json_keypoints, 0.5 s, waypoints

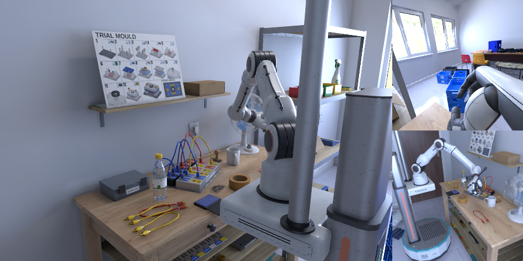R 421 -633 231, 6 -72 -69, -92 -31 24, 13, tips 24 42 155, 25 91 157, 9 62 105, -14 57 94, -30 56 85. Base. Camera -325 842 641, 65 -71 -25, -74 -68 0
{"arm": {"points": [414.4, -546.6, 314.1, 436.6, -627.6, 226.8, 406.2, -637.7, 234.7], "thumb": [24.5, 42.0, 154.7], "index": [24.7, 90.7, 156.6], "middle": [9.3, 62.0, 105.5], "ring": [-13.9, 57.2, 93.9], "little": [-30.3, 55.5, 84.8]}, "base": [0.0, 0.0, 0.000]}

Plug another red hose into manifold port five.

{"arm": {"points": [393.6, -597.0, 242.8, 422.9, -670.1, 150.7, 390.3, -668.4, 145.0], "thumb": [24.3, 41.7, 154.1], "index": [25.0, 91.4, 156.8], "middle": [9.1, 61.8, 106.0], "ring": [-14.0, 57.2, 94.0], "little": [-29.2, 55.5, 84.6]}, "base": [0.0, -0.1, 0.000]}
